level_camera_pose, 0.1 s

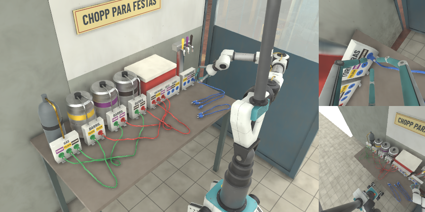R 306 1086 1782, -50 72 48, 51 69 -51, 34, tips 0 -23 200, 20 12 200, -20 12 199. Base. Camera 1973, 0 61 79, 100 -1 0
R576771695450572548551569449034t500500500i500500500m500500500 B500500500

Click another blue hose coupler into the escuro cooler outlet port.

R578765686447577536563564457035
